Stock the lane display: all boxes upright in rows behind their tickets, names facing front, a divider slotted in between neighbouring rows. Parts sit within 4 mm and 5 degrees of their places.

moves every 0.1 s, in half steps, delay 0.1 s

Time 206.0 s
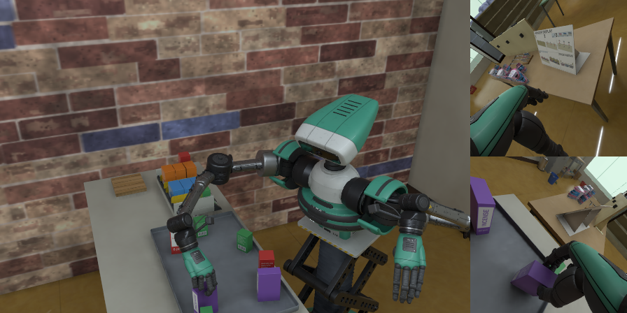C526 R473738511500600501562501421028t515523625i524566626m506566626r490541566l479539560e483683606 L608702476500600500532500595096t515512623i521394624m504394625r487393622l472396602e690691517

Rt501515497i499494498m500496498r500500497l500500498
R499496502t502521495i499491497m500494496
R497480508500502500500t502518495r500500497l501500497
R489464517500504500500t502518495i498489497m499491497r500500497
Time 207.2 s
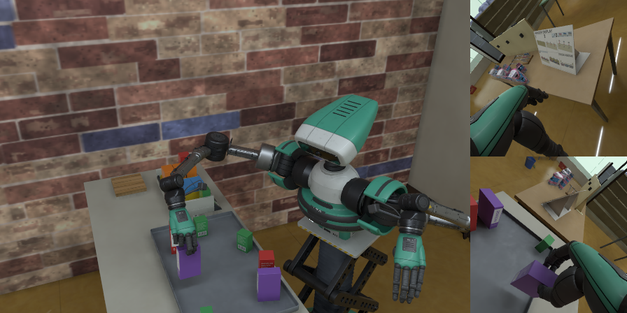C526 R456717544499600500534500406026t515525624i524565626m506565625r490541558l479540553e480674644 L608702476500600500532500595096t515512623i521394624m504394625r487393622l472396602e690692517

R456442615501542498500e528496602
R457440616502544501500e531502594
R463444612502544501500
R468450609502546501500
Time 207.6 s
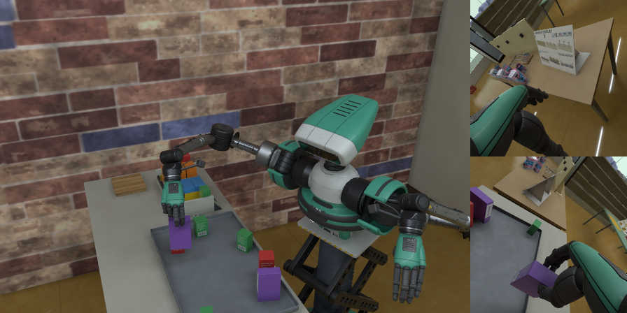C526 R448706568499600500504500400026t515525624i524565626m506565625r490542556l479541551e487674664 L608702476500600500532500595096t515512623i521394624m504394625r487393622l472396602e690691517

R468470611501550498500
R468486619501554498500
R472496627503560500500
R475498632502564501500
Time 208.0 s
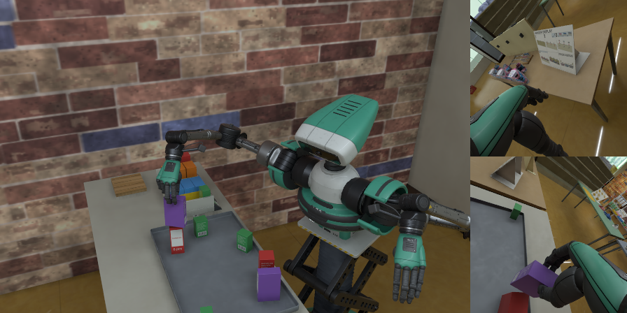C526 R442701588500600499474500403026t515525624i524565626m506565625r490542556l479541551e492681675 L608702476500600500532500595096t515512623i521394624m504394625r487393622l472396602e690691517

R477498636502570501500
R480500635502572501500
R486500635503574500500e545562534
R490502633503576500500
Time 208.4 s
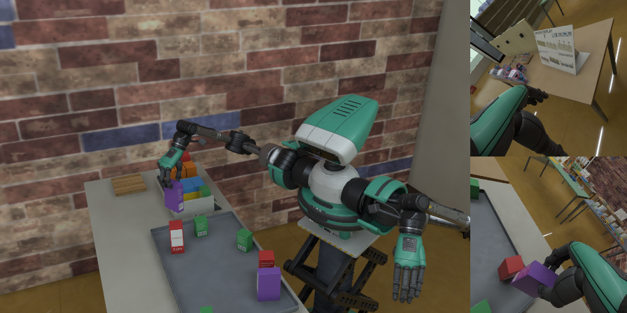C526 R438701618500600499428499431026t515525624i524565626m506565625r490542556l479541551e505697689 L608702476500600500532500595096t515512623i521394624m504394625r487393622l472396602e690691517

R492500630502576501500
R496502628503576500500
R500500623501576498500
R502502620503578500500
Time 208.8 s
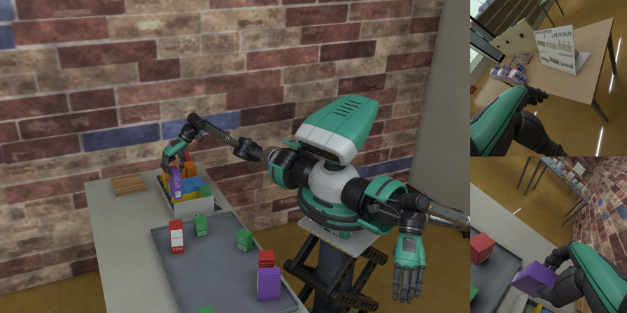C526 R437702644500600499403500476026t514525624i524565626m506566625r490542556l479541551e513706693 L608702476500600500532500595096t515512623i521394624m504394625r487393622l472396602e690691517

R506502618503578500500
R509502614503576500500
R510500613503576500500
R512500610503578500500e528480519
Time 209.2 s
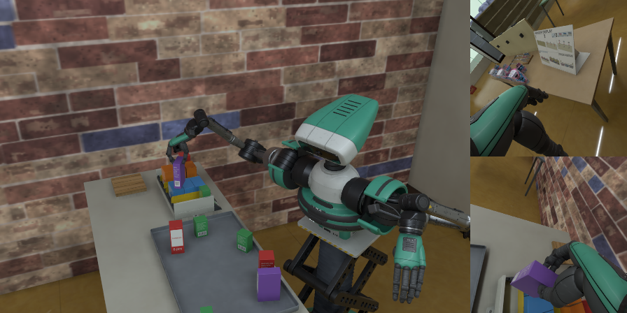C526 R439703668500600499404500529026t514525624i524565626m506566625r490542556l479541551e519708696 L608702476500600500532500595096t515512623i521394624m504394625r487393622l472396602e690691517

R513502608501578498500e532462524
R516502605501576498500e532454524
R517502601501574498500e524454518 Le497502498
R517498591503568500500e520454513
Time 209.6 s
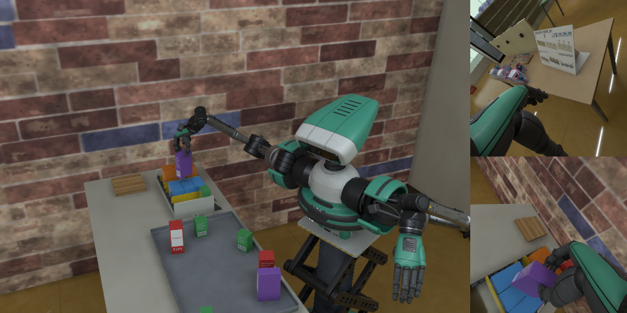C526 R441704687500600499428501570026t514525624i524565626m506566625r490542556l479541551e524702699 L608702476500600500532500595096t515512623i521394624m504394625r487393622l472396602e690691517

R514500571503554500500e516458509
R511500548503538500500e506466505
R506498525501520498500
hold
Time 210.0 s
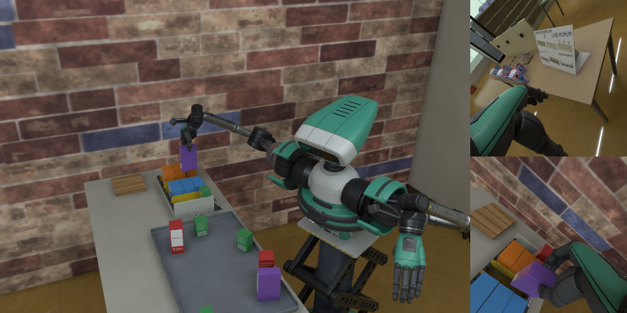C526 R445703702500600500462500593026t514525624i524565626m506566625r490542556l479541551e527694702 L608702476500600500532500595096t515512623i521394624m504394625r487393622l472396602e690691517

hold
hold
hold
hold
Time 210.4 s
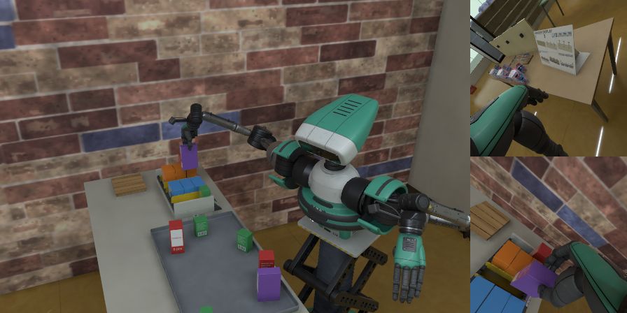C526 R445704703500600500463500593026t514525624i524565626m506566625r490542556l479541551e527694702 L608702476500600500532500595096t515512623i521394624m504394625r487393622l472396602e690691517

R497506500499502502500
R494516501e506492502
R496532502499502502500e518486506
R499546502e528484509
